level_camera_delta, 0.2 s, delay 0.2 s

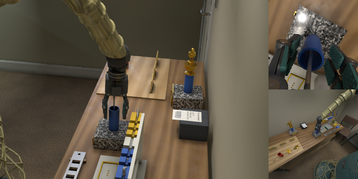R -42 818 1346, -3 100 0, 100 3 5, 56. Camera 940, 2 47 88, 100 -4 0

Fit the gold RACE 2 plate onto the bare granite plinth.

R500484501
